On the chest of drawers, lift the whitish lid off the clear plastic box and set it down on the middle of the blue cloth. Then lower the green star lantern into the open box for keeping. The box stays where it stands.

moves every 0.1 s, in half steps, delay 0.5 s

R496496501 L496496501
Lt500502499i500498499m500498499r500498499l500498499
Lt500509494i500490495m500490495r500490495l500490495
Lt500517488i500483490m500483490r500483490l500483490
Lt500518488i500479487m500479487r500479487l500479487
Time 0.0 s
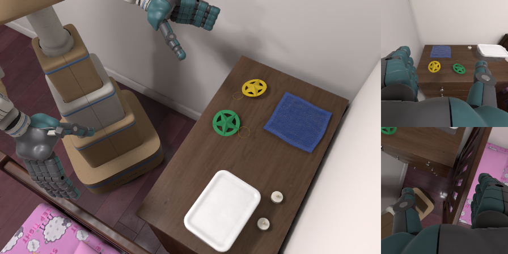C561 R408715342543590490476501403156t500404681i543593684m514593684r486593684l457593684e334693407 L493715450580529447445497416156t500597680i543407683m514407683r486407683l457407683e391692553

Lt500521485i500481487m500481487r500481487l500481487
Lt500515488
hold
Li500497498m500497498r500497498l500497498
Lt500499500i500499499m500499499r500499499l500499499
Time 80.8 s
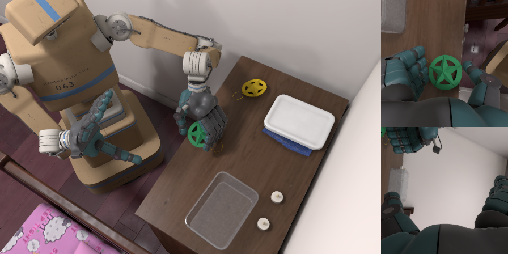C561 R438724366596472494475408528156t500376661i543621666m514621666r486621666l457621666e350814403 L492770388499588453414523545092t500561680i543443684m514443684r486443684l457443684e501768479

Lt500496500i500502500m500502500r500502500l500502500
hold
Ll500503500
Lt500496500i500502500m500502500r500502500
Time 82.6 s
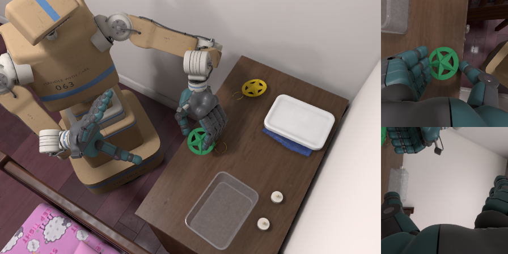C561 R438724366596472494475408528156t500376661i543621666m514621666r486621666l457621666e350814403 L493768387499588453414523545077t500553680i543450683m514450683r486450683l457450683e501767478

L500462506494500500500
L499466504496500501500
L499476502496500501500
hold
hold
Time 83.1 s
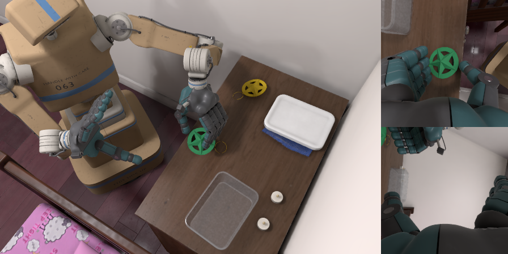C561 R438724366596472494475408528156t500376661i543621666m514621666r486621666l457621666e350814403 L493765388498587451414523545077t500553680i543450683m514450683r486450683l457450683e502764479

hold
hold
Lt500504501i500496501m500496501r500496501l500496501
Lt500516504i500487503m500487503r500487503l500487503
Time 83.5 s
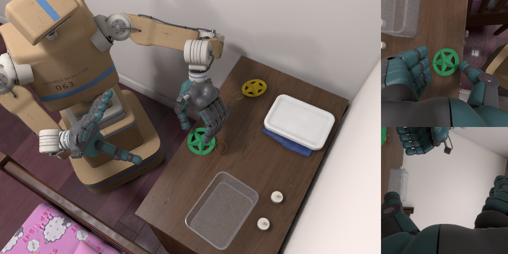C561 R438724366596472494475408528156t500376661i543621666m514621666r486621666l457621666e350814403 L493758388498585448413525544077t500553680i543450683m514450683r486450683l457450683e504759482

Lt500529503i500470502m500470502r500470502l500470502
Lt500534500i500468500m500468500r500468500l500468500
Lt500530497i500471497m500471497r500471497l500471497
hold
hold
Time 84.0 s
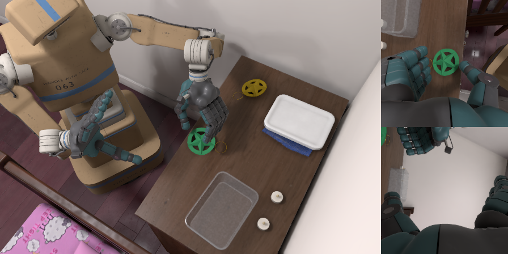C561 R438724366596472494475408528156t500376661i543621666m514621666r486621666l457621666e350814403 L493758389498585448413525544081t500555681i543448684m514448684r486448684l457448684e504759482

hold
Lt500502499
hold
Lt500501500
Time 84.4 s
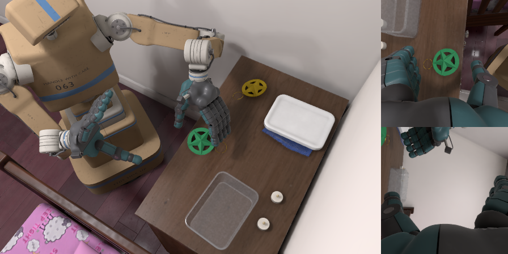C561 R438724366596472494475408528156t500376661i543621666m514621666r486621666l457621666e350814403 L493758389498585448413525544156t500591682i543410684m514410684r486410684l457410684e504759482

hold
hold
hold
hold
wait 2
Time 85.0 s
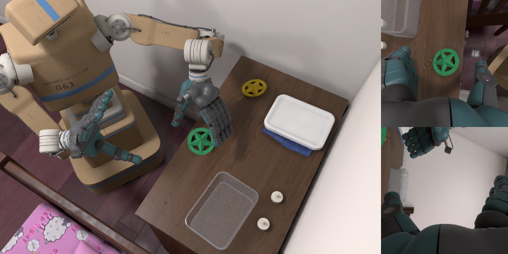C561 R438724366596472494475408528156t500376661i543621666m514621666r486621666l457621666e350814403 L493758389498585448413525544156t500596680i543407683m514407683r486407683l457407683e504759482

hold
R496492501 L499492502
R496484501e499488498 L499482502e495498491
R497474503e499476502 L497472503e493488490
R495464505e497464505 L495462504e490482488
R497458503e496458501 L497458503e490476486
R496450501e496452495 L498450501e489470484
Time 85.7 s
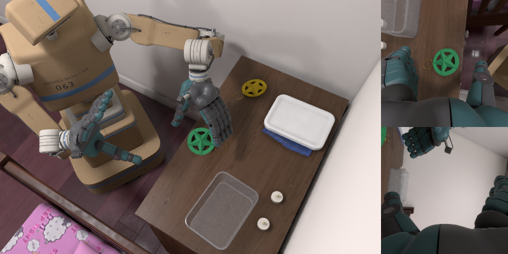C561 R438724366596472494475408528156t500376661i543621666m514621666r486621666l457621666e350814403 L493758389498585448413525544156t500597681i543407683m514407683r486407683l457407683e504759482

R496444499e497448488 L498442501e490466480
R496448501e496452495 L496448501499500498500e489468484
R496454501e497454503 L496454501e490472488
R498454501e497454503 L498454501e490470488
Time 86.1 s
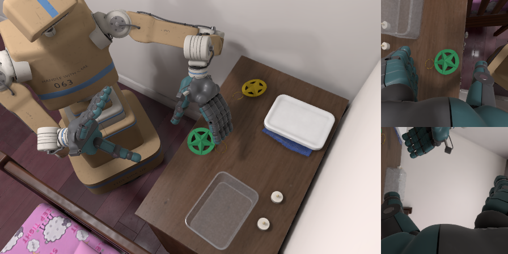C561 R438718367596472494474408529156t500376661i543621666m514621666r486621666l457621666e350807403 L493752389498585448414525544156t500597681i543407683m514407683r486407683l457407683e503753481

R498454501e496454501 L499452502e490468488
R496456501e497456503 L496456501e490470488
R496456501e497456503 L496456501e490470488
R496456501e497456503 L498456501e491470490
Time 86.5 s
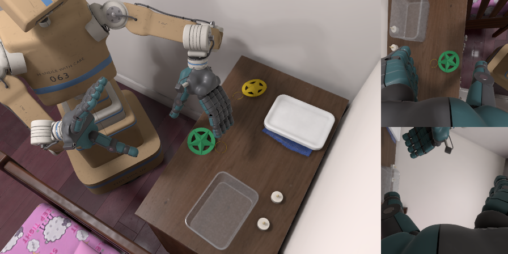C561 R438709367596472494475408528156t500376661i543621666m514621666r486621666l457621666e349799402 L493743389498585448414525544156t500597681i543407683m514407683r486407683l457407683e502746480

R496456501e496454501 L498454501e491468490
R498454501e498454501 L496454501e491466490
R498456501e498454501 L496454501e491466490
R496456501e498456501 L497454503500500500500e491466490
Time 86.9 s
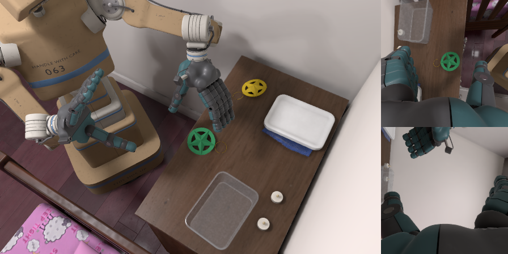C561 R438700367596472494475408528156t500376661i543621666m514621666r486621666l457621666e348789403 L493733389498585448414525544156t500597681i543407683m514407683r486407683l457407683e500738479

R496458501e496458501 L497458503e492468492
R496456501e498456501 L498456501e491468490
R496458501e498456501 L498458501e491468490
R496454501e499454498 L496454501e493466490
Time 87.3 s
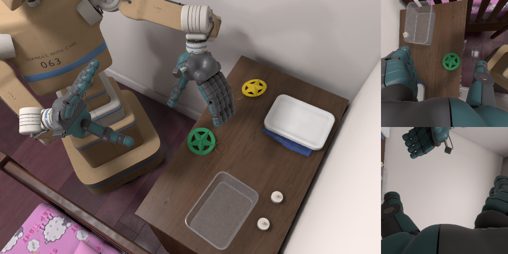C561 R438690367596472494475408528156t500376661i543621666m514621666r486621666l457621666e348779404 L493724389498585447414525544156t500597681i543407683m514407683r486407683l457407683e499730478

R498456501e500454500 L496456501e493466490
R498456501e499454498 L496454501e493464490
R496458501e498456501 L499458502e493466491
R496456501e498456501 L498456501e493466491
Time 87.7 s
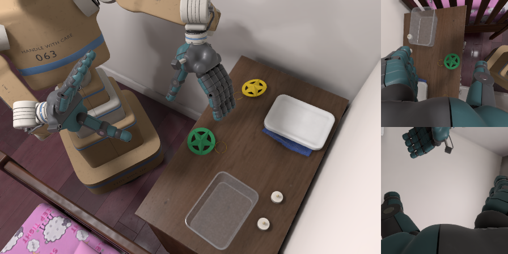C561 R438682367596472494475408528156t500376661i543621666m514621666r486621666l457621666e347770405 L493716389498585448414525544156t500597681i543407683m514407683r486407683l457407683e498721478

R496458501e499456502 L496458501e493466491
R496464501e498460507 L496464501e492470494
R496474501e498466507 L496472501e492478494
R496482501e499478502 L496480501500500500500e494488493
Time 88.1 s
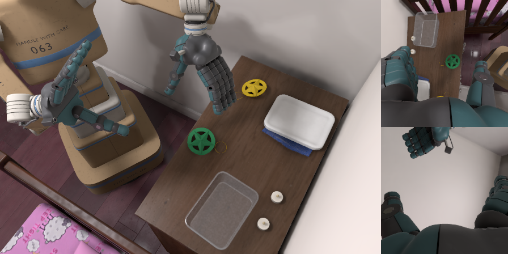C561 R438673367596472494475408528156t500376661i543621666m514621666r486621666l457621666e347761405 L493707389498585448414525544156t500597681i543407683m514407683r486407683l457407683e497713477

hold
hold
hold
hold
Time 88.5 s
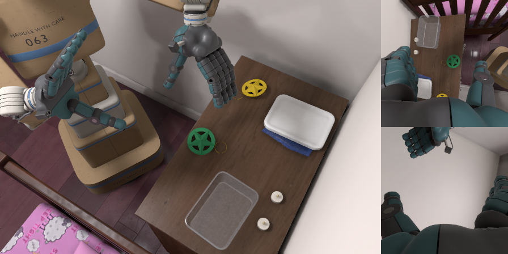C561 R438665367596472494475408529156t500376661i543621666m514621666r486621666l457621666e346752406 L493699389498585448414525544156t500597681i543407683m514407683r486407683l457407683e496705478

L497494503
L497498503t500497500i500504500m500504500r500504500l500504500
L497514503t500491500i500509500m500509500r500509500l500509500
L494534502502500501500t500489500i500512500m500512500r500512500l500512500
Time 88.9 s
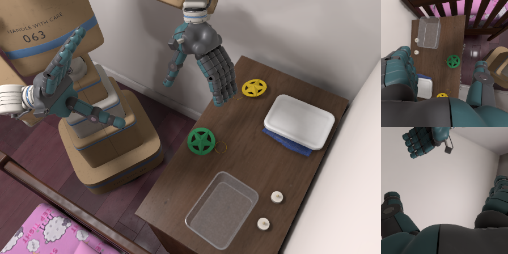C561 R438663366596472494475407528156t500376661i543621666m514621666r486621666l457621666e346750407 L493697388498585448414525544156t500597681i543407683m514407683r486407683l457407683e495703478

R498496501 L494560502505502503500t500490499i500512500m500512500r500512500l500512500
L494578502505502503500t500491499i500511500m500511500r500511500l500511500
L493590504505500503500t500491499i500511500m500511500r500511500l500511500
L493594506505500505500t500490499i500511500m500511500r500511500l500511500
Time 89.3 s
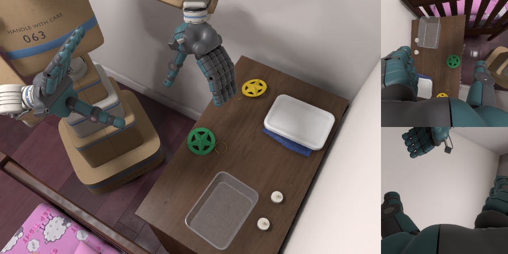C561 R438663366596472494475408528156t500376661i543621666m514621666r486621666l457621666e346750407 L493699389498585448414525544156t500593681i543412684m514412684r486412684l457412684e495704479

L493594504505502505500t500490500i500504500m500504500r500504500l500504500
L493596504505502503500t500490500i500504500m500504500r500504500l500504500
L493594504507500502500t500500499i500501500m500501500r500501500l500501500
L495590504507500502500t500498500i500503500m500503500r500503500l500503500
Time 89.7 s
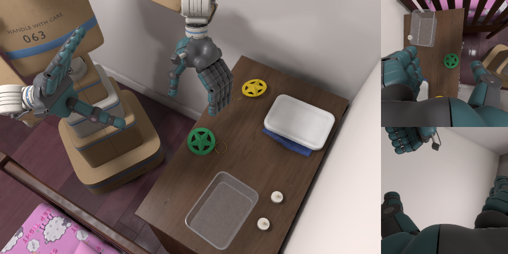C561 R438663366596472494475408528156t500376661i543621666m514621666r486621666l457621666e346750407 L493713389496587451414522545132t500583681i543425684m514425684r486425684l457425684e493711480

L494584502505502503500t500497500i500503500m500503500r500503500l500503500
L493578504505502503500t500497500i500501500m500501500r500501500l500501500
L495564504t500493501i500502500m500502500r500502500l500502500
L495552504502500501500t500501500i500499500m500499500r500499500l500499500
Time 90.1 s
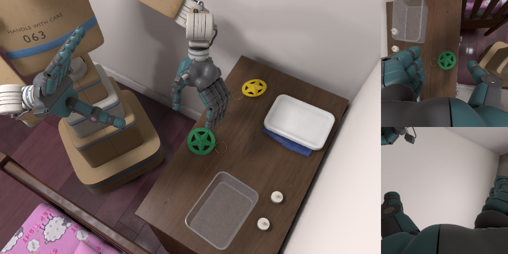C561 R438663366596472494475408528156t500376661i543621666m514621666r486621666l457621666e346750407 L492734389493589454414517547114t500572681i543432684m514432684r486432684l457432684e488724485

L496538501502500501500t500497500i500502500m500502500r500502500l500502500
L496528501t500499500i500501500m500501500r500501500l500501500
L496526501t500498500
L496528501t500494500i500503500m500503500r500503500l500503500
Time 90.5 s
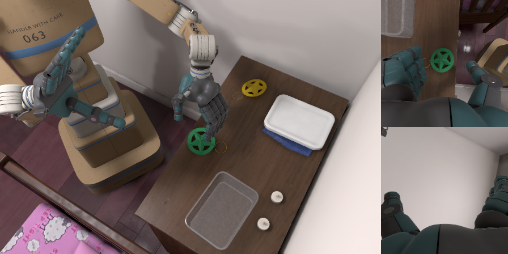C561 R438663366596472494475408528156t500376661i543621666m514621666r486621666l457621666e346750407 L491753389490590459414513549111t500570681i543434684m514434684r486434684l457434684e480735486

L496524499t500499500i500501500m500501500r500501500l500501500
L497516497t500501500i500499500m500499500r500499500l500499500
L495508491i500499500m500499500r500499500l500499500
L494502485
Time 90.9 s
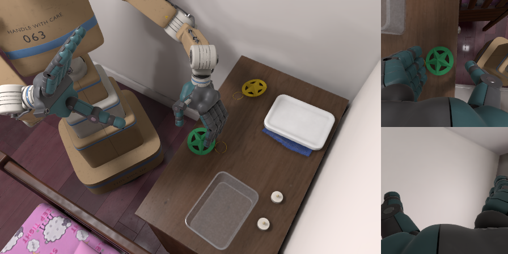C561 R438663366596472494475408528156t500376661i543621666m514621666r486621666l457621666e346750407 L491762390489591460414512549107t500568681i543435684m514435684r486435684l457435684e476740487

L498498480
L501498475
L500496469
L498496465
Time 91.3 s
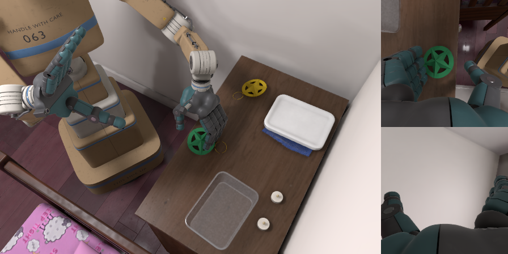C561 R438663366596472494475408528156t500376661i543621666m514621666r486621666l457621666e346750407 L491767389489591460414512549105t500567681i543436684m514436684r486436684l457436684e474743487

L492494465
L486494466
L481494470
L478496473
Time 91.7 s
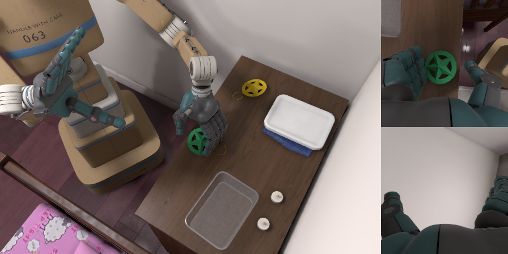C561 R438663366596472494475408528156t500376661i543621666m514621666r486621666l457621666e346750407 L491768384489591460414511549106t500568681i543436684m514436684r486436684l457436684e472743483

L475496476
L474496480
L475496484
L478494489
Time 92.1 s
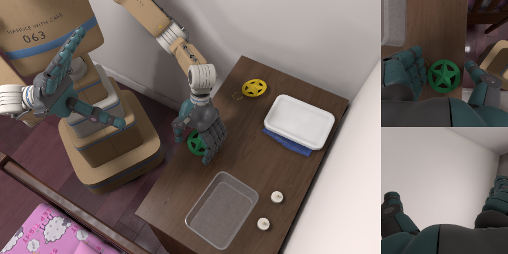C561 R438663366596472494475408528156t500376661i543621666m514621666r486621666l457621666e346750407 L489768376489591460414511549106t500568681i543436684m514436684r486436684l457436684e469742475

L486494496
L494496500
hold
hold
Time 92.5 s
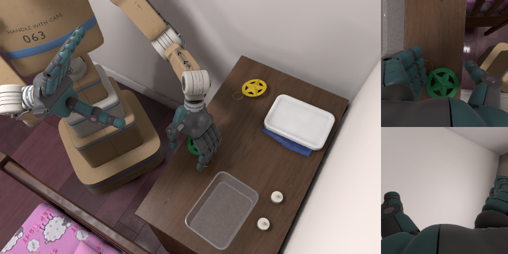C561 R438663366596472494475408528156t500376661i543621666m514621666r486621666l457621666e346750407 L485768371489591460414511549106t500568681i543436684m514436684r486436684l457436684e465743469

L493496496
L485496490
L477496486
L473496485
L469496486
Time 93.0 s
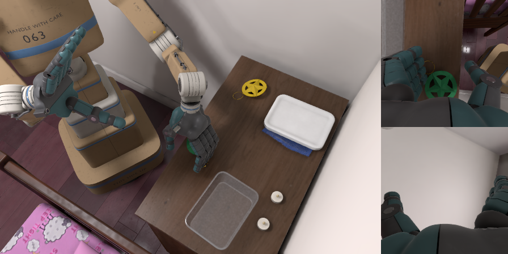C561 R438663366596472494475408528156t500376661i543621666m514621666r486621666l457621666e346750407 L483768370489591460414512549106t500568681i543436684m514436684r486436684l457436684e463744468

L463496487
L462496492
L461496494
L463498500
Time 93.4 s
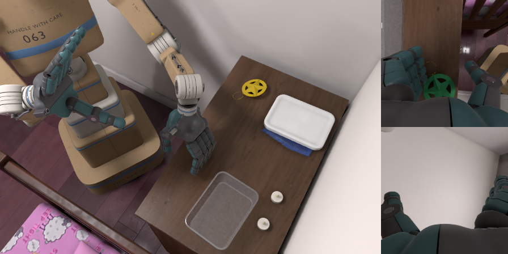C561 R438663366596472494475408528156t500376661i543621666m514621666r486621666l457621666e346750407 L480768367489591460414512549106t500568681i543436684m514436684r486436684l457436684e461744466

L464498504
L465498508
L469496509
L472496510
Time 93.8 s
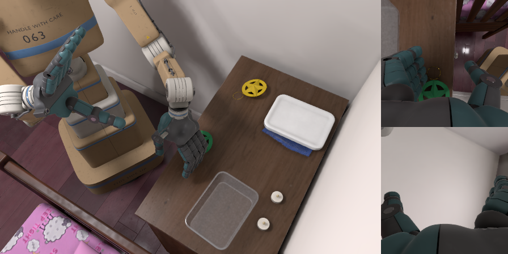C561 R438663366596472494475408528156t500376661i543621666m514621666r486621666l457621666e346750407 L472768365489591460414512549106t500568681i543436684m514436684r486436684l457436684e456746462

L476496511
L478496510
L482498511
L490498509
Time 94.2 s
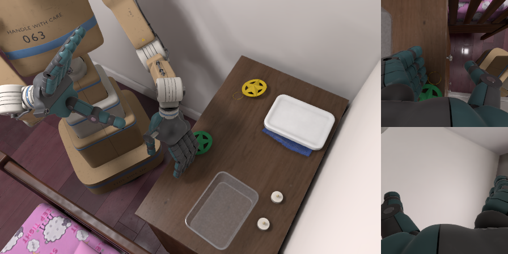C561 R438663366596472494475408528156t500376661i543621666m514621666r486621666l457621666e346750407 L465768366489591460414512549106t500568681i543436684m514436684r486436684l457436684e450749462

L495498504
hold
hold
L495496505
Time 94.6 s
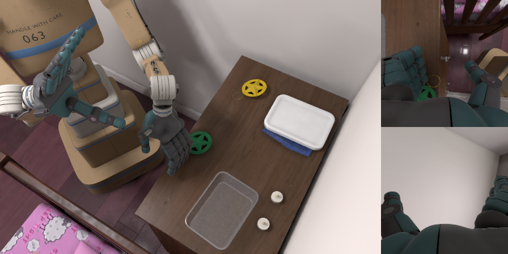C561 R438663366596472494475408528156t500376661i543621666m514621666r486621666l457621666e346750407 L461768368489591459414512549106t500568681i543436684m514436684r486436684l457436684e446752462

L493496510
L489496513
L488496516
L488498516
L489496513
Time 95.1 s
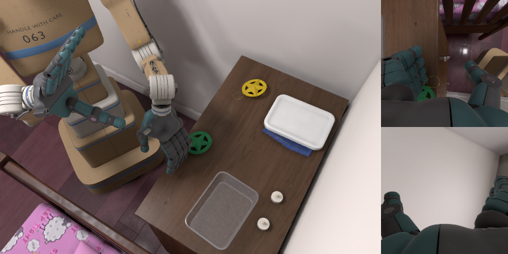C561 R438663366596472494475408528156t500376661i543621666m514621666r486621666l457621666e346750407 L460769369489591460414512549106t500568681i543436684m514436684r486436684l457436684e445752463

L493490506
L498482501
L501470498
L503462497
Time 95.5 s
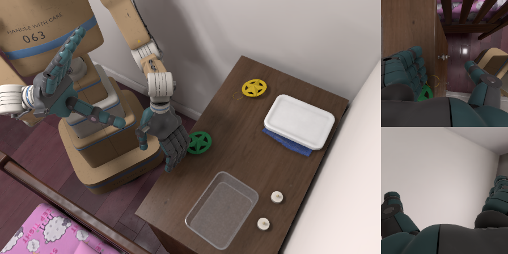C561 R438663366596472494475408528156t500376661i543621666m514621666r486621666l457621666e346750407 L459768371489591460414512549106t500568681i543436684m514436684r486436684l457436684e444754465

L513468501503498497500
L525480508505496495500
L544488515506496492500
L562492520509496487500
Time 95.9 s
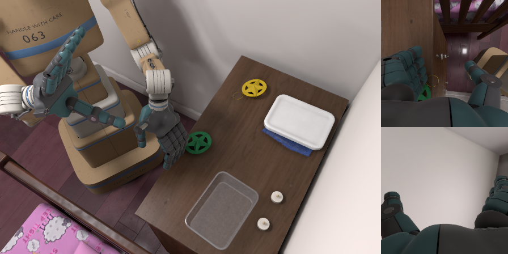C561 R438663366596472494475408528156t500376661i543621666m514621666r486621666l457621666e346750407 L458767373489591460414512549106t500568681i543436684m514436684r486436684l457436684e444754465

L575492523510494485500
L577494524512492484500
L575498524512492484500
L569500522510494485500
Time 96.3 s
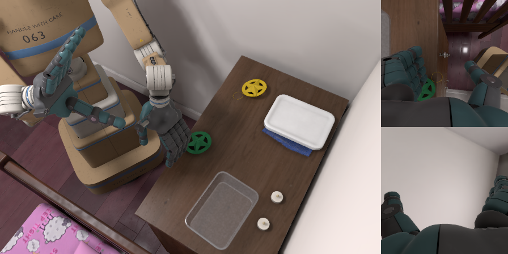C561 R438663366596472494475408528156t500376661i543621666m514621666r486621666l457621666e346750407 L461761373492592461413513548106t500568681i543436684m514436684r486436684l457436684e448751463

L555500518507496488500
L541498513505496488500
L526498509504496493500
L514498506503498495500
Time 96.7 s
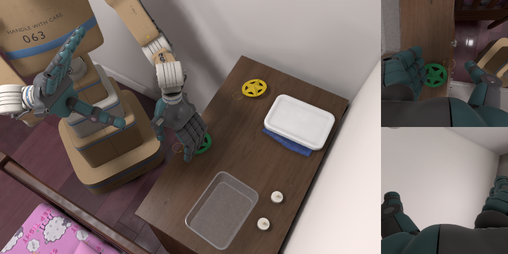C561 R438663366596472494475408528156t500376661i543621666m514621666r486621666l457621666e346750407 L479761378504595469413518545106t500568681i543436684m514436684r486436684l457436684e459745464

L505498503
hold
hold
hold
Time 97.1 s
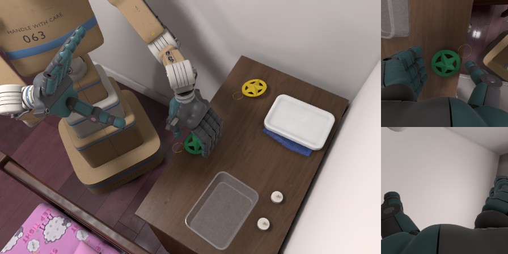C561 R438663366596472494475408528156t500376661i543621666m514621666r486621666l457621666e346750407 L490761381512596474413523544106t500568681i543436684m514436684r486436684l457436684e462744465

hold
L497504503502498501500
L497514505505496505500
L495522504507496509500
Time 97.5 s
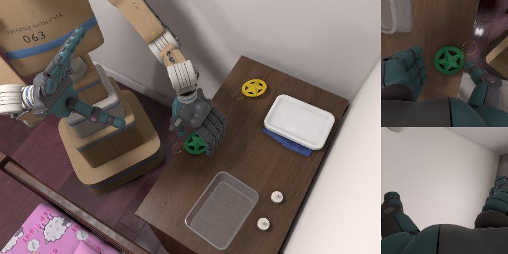C561 R438663366596472494475408528156t500376661i543621666m514621666r486621666l457621666e346750407 L492762381514596475413524543106t500568681i543436684m514436684r486436684l457436684e463743465

L493522504507498510500
L493520504507500510500
L493516504507500509500
L489512505503500503500
L487508506499500496500
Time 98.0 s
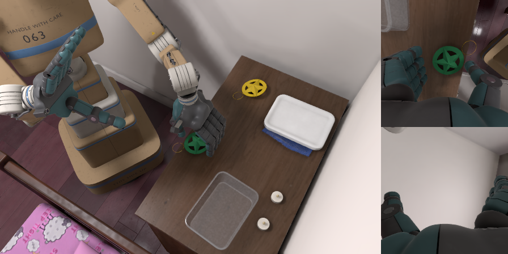C561 R438663366596472494475408528156t500376661i543621666m514621666r486621666l457621666e346750407 L492764382512597478412521542106t500568681i543436684m514436684r486436684l457436684e462743465

L485504506495500491500
L483504507495500489500
L483504507494500485500
L485504506491500484500
